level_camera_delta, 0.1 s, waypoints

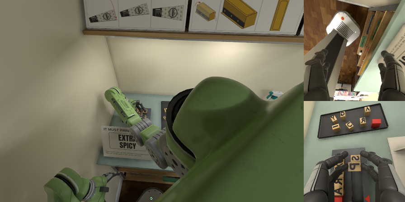R -69 730 521, 61 79 3, -10 11 -99, 28, tips 18 -22 147, 18 22 147, -18 23 147, -18 -23 147. L -168 664 60, 30 95 2, -7 0 100, 126, tips 18 74 147, 18 -74 147, -18 -74 147, -18 74 147. Base. Head -50 49. Camera 1632, 0 75 66, 100 0 0

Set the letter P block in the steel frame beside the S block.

R499507499500499500499t500501500i500500500m500492498r500508497 L501500501500500500500 B500500500 E504500
